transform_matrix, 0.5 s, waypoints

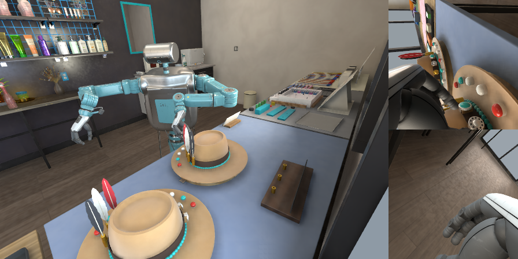R 540 -400 885, -9 1 -100, 84 -54 -8, 25, tips 15 27 124, 24 67 125, 6 67 125. L 554 161 899, 42 60 -68, -82 57 0, 19, tips 15 -23 124, 15 -71 125, 7 -43 74. Base. Camera 1339 266 1320, -90 -8 -44, -6 100 -6
right matrix: 0.539 0.837 -0.089 0.540 0.841 -0.541 0.007 -0.400 -0.043 -0.079 -0.996 0.885; gripper: 0.025; thumb: 0.015 0.027 0.124; index: 0.024 0.067 0.125; middle: 0.006 0.067 0.125
left matrix: -0.389 -0.819 0.421 0.554 -0.558 0.573 0.600 0.161 -0.733 -0.002 -0.680 0.899; gripper: 0.019; thumb: 0.015 -0.023 0.124; index: 0.015 -0.071 0.125; middle: 0.007 -0.043 0.074
base: 0.000 0.000 0.000

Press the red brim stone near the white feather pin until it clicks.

left matrix: -0.455 -0.878 0.148 0.557 -0.835 0.478 0.271 0.201 -0.309 0.000 -0.951 0.965; middle: 0.007 -0.043 0.073
